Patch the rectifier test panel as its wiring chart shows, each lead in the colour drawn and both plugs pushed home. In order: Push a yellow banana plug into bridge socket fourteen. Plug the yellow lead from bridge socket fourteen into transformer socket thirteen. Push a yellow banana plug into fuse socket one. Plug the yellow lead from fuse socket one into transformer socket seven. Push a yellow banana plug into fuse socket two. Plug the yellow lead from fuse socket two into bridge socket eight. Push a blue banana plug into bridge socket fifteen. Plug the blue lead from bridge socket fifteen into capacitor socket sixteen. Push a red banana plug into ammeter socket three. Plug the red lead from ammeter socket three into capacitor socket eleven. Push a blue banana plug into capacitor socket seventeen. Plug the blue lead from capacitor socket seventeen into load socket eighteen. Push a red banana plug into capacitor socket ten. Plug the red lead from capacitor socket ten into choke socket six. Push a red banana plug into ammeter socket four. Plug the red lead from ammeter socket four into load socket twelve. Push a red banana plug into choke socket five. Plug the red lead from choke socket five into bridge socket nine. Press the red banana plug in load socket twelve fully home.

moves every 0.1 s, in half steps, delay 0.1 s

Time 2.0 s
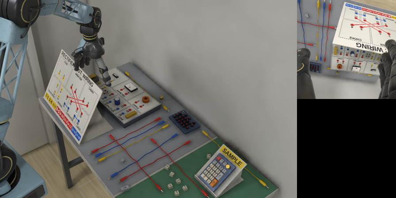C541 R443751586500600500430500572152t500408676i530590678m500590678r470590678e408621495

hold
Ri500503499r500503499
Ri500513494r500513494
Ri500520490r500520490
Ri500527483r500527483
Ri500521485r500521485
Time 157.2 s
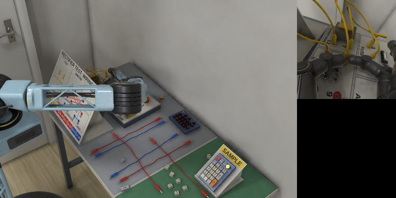C541 R443822655438547562565487575003t500486658i530595676m500512661r470594677e481726516

R501506503491502484500t500520486m500469476
R501508504483504475500
R501506504480506470500
R501504503479506468500
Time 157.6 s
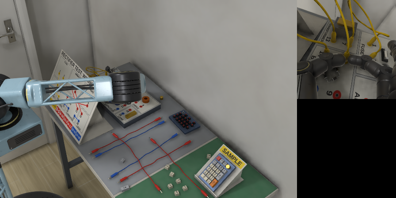C541 R443823656446560559565486575003t500486658i530595676m500512662r470594677e480711524

R499506502480506466500
R499506504479506468500
R497508501479506468500
R497510501482506473500
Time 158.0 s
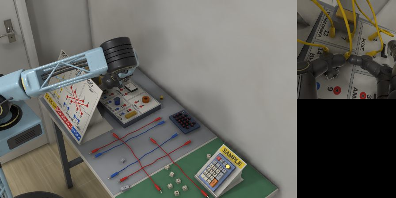C541 R444824656463578551565482574003t500486658i530595676m500513662r470594677e472687541

R499512502487504481500
R500516500
R499522502
R500522500
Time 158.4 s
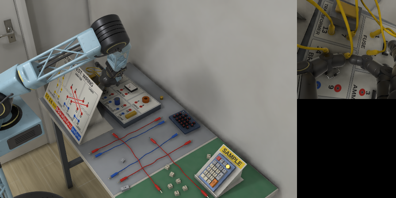C541 R444825656471583548565480574003t500487657i530595676m500513662r470594677e467679549

hold
hold
hold
hold
R499514502t500514493m500474483
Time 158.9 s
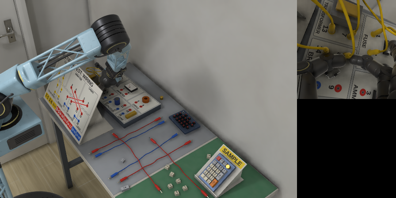C541 R444826655471583548564480574003t500487656i530595676m500514662r470594677e467679549

R499510502t500505498m500490496
R499508502t500499500m500499500
hold
R497502503m500501500
R498498499
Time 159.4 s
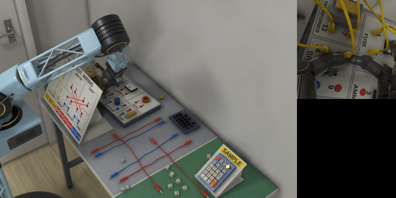C541 R444826655471583548565480574004t500486656i530595676m500514662r470594677e467679549

R502488488t500498500m500503500
R507476473t500494500i500504498m500507500r500504498
R508460458t500492501i500515492m500508499r500516491
R501450452t500494501i500520488m500504498r500520489
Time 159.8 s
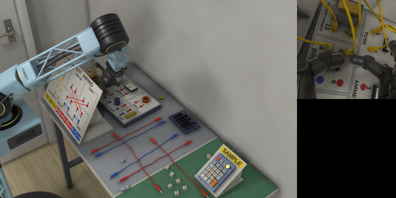C541 R445822651471583548564480574015t500482656i530600674m500520662r470600674e466675544

R493438445500498500500i500519488r500520488
R487436445t500498501i500515489m500499499r500515489
R490456461
Ri500506495m500499500r500505496
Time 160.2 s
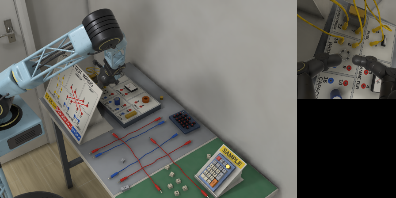C541 R443810641472583548564479574019t500478657i530621660m500521660r470620661e461665533

R500500500r500505496
Ri500502498
hold
Ri500501499r500502498
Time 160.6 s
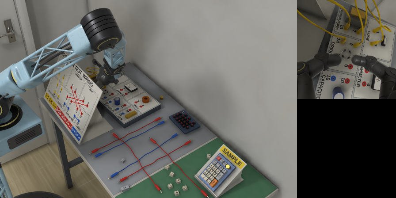C541 R443810641471583547564480574019t500478658i530624657m500520660r470623659e462665533

R506498496501500498500
R529486476502492488500
R558472454504482476500
R575462441506476470500
